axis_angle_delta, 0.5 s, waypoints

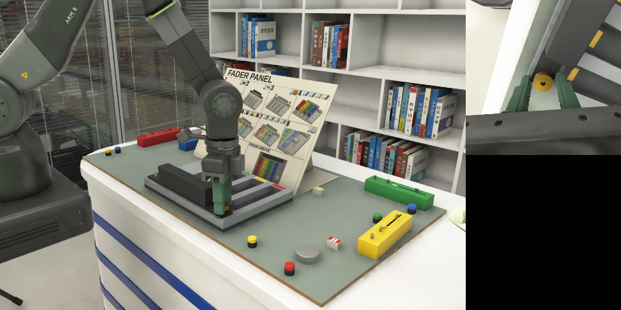R 393 -269 63, 0 0 -100, 87 49 0, 34. Base. Camera -119 -880 465, 62 70 -34, 75 -67 -1

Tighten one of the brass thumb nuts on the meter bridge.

position: 0.0 0.0 0.0; rotation: -0.02 0.11 -0.99 1.1; gripper: 0.0
base: 0.0 0.0 0.0
